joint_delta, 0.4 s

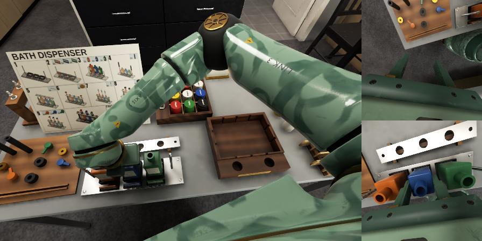R joints 95 -3 -112 103 -135 90 -81, 370 53 103, 20 -5 -98, -27 -96 0, 47. L joints 126 77 -107 109 139 -120 28, 421 414 311, 0 1 -100, -71 -71 -1, 60. Torso joints 311. Base. Head -22 55. Camera 143 -27 586, 53 -21 -82, -38 -93 0

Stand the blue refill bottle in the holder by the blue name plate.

R500499499500500501501512 L500499500500501499501470 B500500500
